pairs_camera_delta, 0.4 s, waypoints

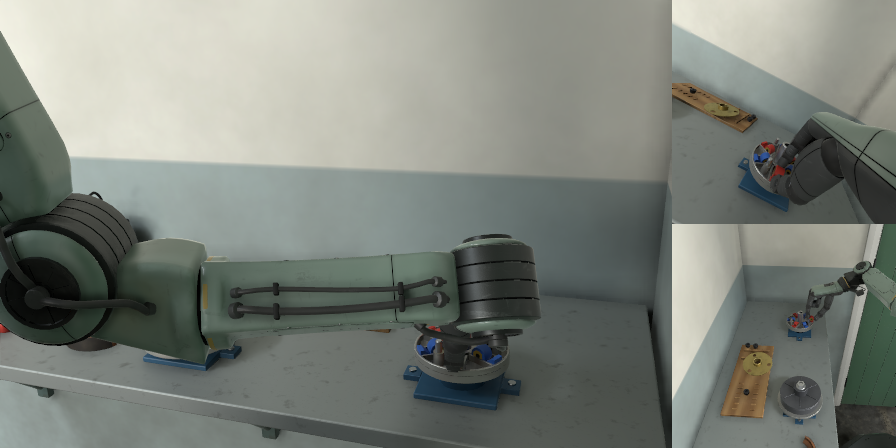R 141 142 810, -3 75 66, 32 -62 71, 6, tips 20 38 149, 21 72 151, 8 54 76, -13 52 67. Base. Camera 493, -5 -94 -34

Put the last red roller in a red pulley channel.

position x=+0 y=+0 z=+0 grip=+3 thumb thumb_x=+0 thumb_y=-3 thumb_z=+0 index index_x=+0 index_y=+3 index_z=+0 middle middle_x=+0 middle_y=+0 middle_z=+0 ring ring_x=+0 ring_y=+0 ring_z=+0 | base forward=+0 left=+0 turn_left=+0.0
